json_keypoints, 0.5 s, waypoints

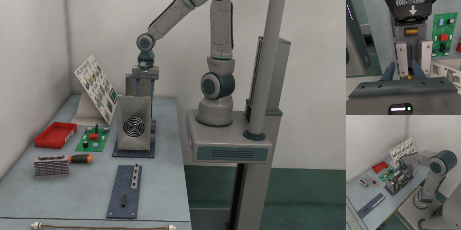R 362 -42 206, 0 0 -100, 100 0 0, 47. Base. Camera 320 1250 639, -6 -92 -38, -100 4 6
{"arm": {"points": [362.3, -42.1, 325.9, 329.0, -41.6, 206.0, 395.5, -41.9, 205.9]}, "base": [0.0, 0.0, 0.000]}

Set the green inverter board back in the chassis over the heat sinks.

{"arm": {"points": [395.9, -38.8, 346.6, 362.4, -38.4, 226.6, 429.0, -38.5, 226.5]}, "base": [0.1, 0.0, 0.000]}
